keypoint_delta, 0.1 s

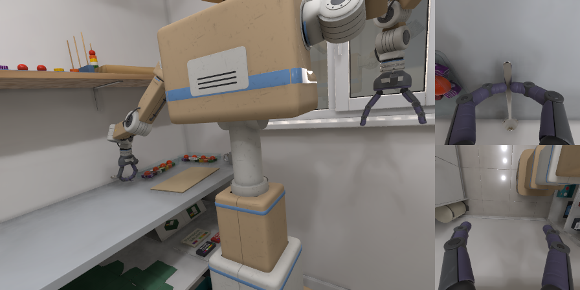R 530 119 719, 0 100 0, -82 0 58, 126, tips 0 -74 146, 0 74 147. L -514 352 1164, -13 99 10, -53 1 -85, 4, tips 0 12 130, 0 -9 131. Base. Camera 381, -2 18 98, 99 12 0

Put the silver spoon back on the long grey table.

R500500501 L497521497500501503496501495t500496497i500505497 B500500500
